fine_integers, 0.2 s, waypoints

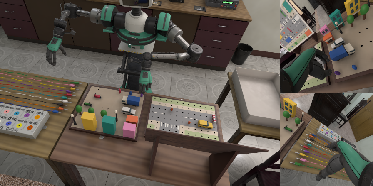R 460 -422 1024, 1 0 -100, 98 -17 1, 96, tips 15 -12 123, 21 106 124, 4 106 125, -13 107 122, -28 104 102. L 490 149 912, 0 1 -100, -98 -18 0, 25, tips 15 -27 125, 24 -67 125, 6 -67 125, -9 -40 66, -22 -39 59. Base. Camera 1331 264 1790, -67 -10 -73, -21 98 5
46018,-42204,102364,24000,20130,105,9600,1504,-1209,12305,2110,10568,12423,397,10636,12531,-1253,10674,12161,-2815,10440,10220,48979,14855,91221,-24064,20126,56,2511,1495,-2666,12455,2366,-6693,12516,593,-6660,12529,-947,-4045,6581,-2152,-3924,5936,0,0,0

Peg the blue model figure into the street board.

46004,-42210,102360,23999,20132,109,9600,1492,-1200,12307,2112,10562,12425,393,10631,12533,-1256,10666,12164,-2815,10434,10224,47740,9723,90764,-23099,21297,-57,2497,1477,-2740,12471,2382,-6646,12552,590,-6668,12526,-950,-4033,6560,-2103,-3926,5948,9,9,-1
